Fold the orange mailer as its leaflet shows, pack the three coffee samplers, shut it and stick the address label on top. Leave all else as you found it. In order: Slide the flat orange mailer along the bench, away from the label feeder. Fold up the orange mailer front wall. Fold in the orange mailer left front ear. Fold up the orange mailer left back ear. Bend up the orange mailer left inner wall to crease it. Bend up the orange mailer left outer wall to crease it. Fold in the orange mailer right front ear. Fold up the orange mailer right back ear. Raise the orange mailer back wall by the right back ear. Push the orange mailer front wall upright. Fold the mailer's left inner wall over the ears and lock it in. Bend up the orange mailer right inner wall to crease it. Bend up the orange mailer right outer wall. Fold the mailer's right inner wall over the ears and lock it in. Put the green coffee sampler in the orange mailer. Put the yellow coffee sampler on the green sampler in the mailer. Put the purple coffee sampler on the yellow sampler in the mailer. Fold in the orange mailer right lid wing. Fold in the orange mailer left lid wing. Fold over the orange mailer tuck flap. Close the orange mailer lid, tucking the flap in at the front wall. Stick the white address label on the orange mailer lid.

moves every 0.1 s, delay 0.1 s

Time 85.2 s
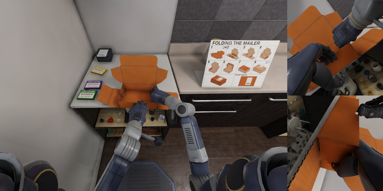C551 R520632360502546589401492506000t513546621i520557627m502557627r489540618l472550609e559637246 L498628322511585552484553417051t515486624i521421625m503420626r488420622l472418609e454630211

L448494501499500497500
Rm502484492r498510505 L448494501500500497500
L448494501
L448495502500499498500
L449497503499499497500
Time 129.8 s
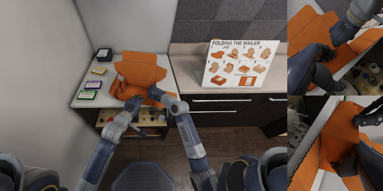C551 R518632365509542590401493513000t515547621i521558626m507557627r489542618l472550609e560637250 L495631333520584550469554422070t515496624i521410625m504412625r488411622l473410609e444635225

R498517501505499496500 L497499496
L491496492m499498500r500498500
L475495497
L459494505500499500500
L452493509501498500500r500501500
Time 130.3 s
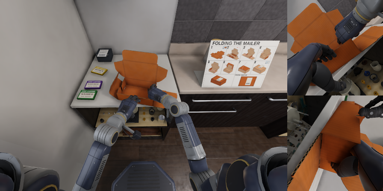C551 R518631365510540591401495513000t516547621i521558626m507557627r489542618l472550609e560637249 L487629331520585550469553421072t515496624i521410625m504409625r487408621l473410609e445634221

L451493510501497500500
L452493510
L452494510501498500500
L452495511501498499500
L453496514501498499500
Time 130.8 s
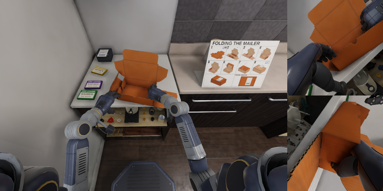C551 R519631365511540591401497513000t516547621i521558627m507557627r489542618l472550609e560637249 L460625336518583553473556421072t515496624i521410625m504409625r487409621l473410609e449635222

L455499518501497500500
L457502523
L464503531500498500500
L475504539501497500500
L493504544501497500500
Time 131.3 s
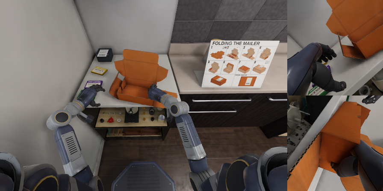C551 R519631365511540591401497513000t516547621i521558627m507557627r489542618l472550609e560637249 L437625348517582555476557421072t515496624i521410625m504409625r487409621l473410609e451638241

L509503547
L518502548501497501500
L521501546501497500500
L518501536501498500500
L513501525
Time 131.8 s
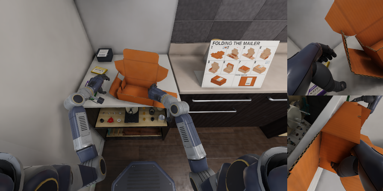C551 R519631365511539591401498513000t516547621i521558627m507557627r489542618l472550609e560637249 L441626373515581556480558421072t515496624i521410625m504409625r487409621l473410609e449636259

L508501513
L504501504
hold
hold
R496520501503499503500 L517501497502499500500
